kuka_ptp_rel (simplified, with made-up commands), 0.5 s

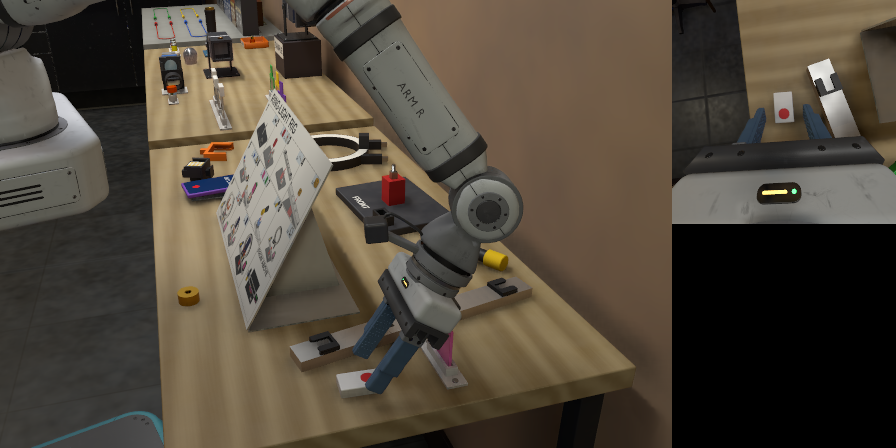R joints 50 71 72 -18 67 -20, 356 -459 748, -51 17 -84, 32 95 0, 53. Torso joints 543. Base. Camera 31 -961 1220, 44 78 -44, 87 -50 -2

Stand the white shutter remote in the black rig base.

PTP_REL {A1 0.15, A2 1.21, A3 -0.50, A4 -0.17, A5 -0.69, A6 0.13}
